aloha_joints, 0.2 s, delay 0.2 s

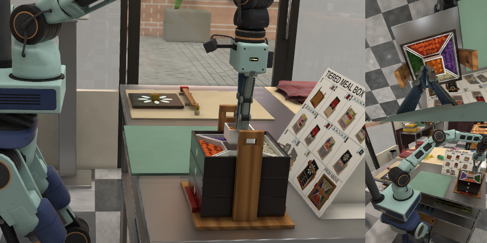R joints 25 58 -43 53 36 80 -59, 509 -440 207, -1 0 -100, 0 100 0, 2. Torso joints 378. Base. Camera 193 -1682 578, 14 95 -28, 99 -13 5
[0.430, 1.011, -0.748, 0.929, 0.621, 1.394, -1.021, 0.02, 0.378, 0.000, 0.000, 0.000]

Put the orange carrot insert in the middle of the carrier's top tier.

[0.426, 1.019, -0.735, 0.965, 0.629, 1.349, -1.032, 0.00, 0.378, 0.000, 0.000, 0.000]
